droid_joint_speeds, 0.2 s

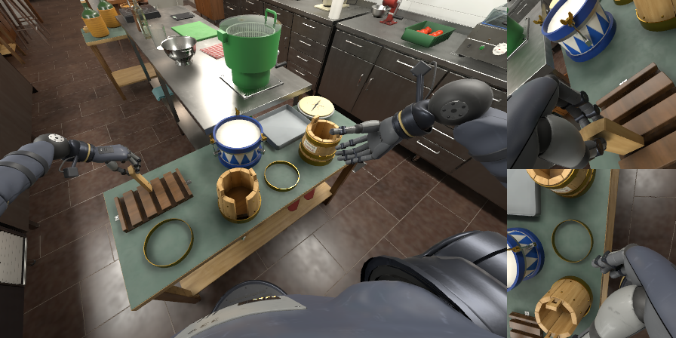R joints -24 71 39 130 -90 80 -48, 415 -320 1176, 40 80 -45, 15 -54 -83, 96, tips 15 -12 123, 21 106 124, 4 106 125, -13 107 122, -28 104 102. L joints 70 42 -86 44 130 -62 -85, 638 322 960, 2 -7 -100, -34 94 -7, 12, tips 15 -32 124, 24 -58 126, 6 -59 125, -10 -40 61, -21 -40 56. Torso joints 827. Base. Head -14 53. Camera 123 -18 1529, 58 -15 -80, -24 -97 0

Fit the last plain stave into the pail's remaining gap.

[0.00, 0.00, -0.01, -0.01, 0.00, -0.01, -0.01, 0.00, 0.000, 0.000, 0.000, 0.000, 0.000, 0.000, 0.000, 0.000, 0.000, 0.000, 0.000, 0.000, 0.000, 0.000, 0.000, 0.50, 0.28, -0.26, 0.55, 0.00, -0.09, 0.44, 1.00, 0.000, 0.000, 0.000, 0.000, 0.000, 0.000, 0.000, 0.000, 0.000, 0.000, 0.000, -0.007, -0.003, 0.000, -0.009, 0.002, 0.000, 0.000, 0.00, 0.00, 0.00]
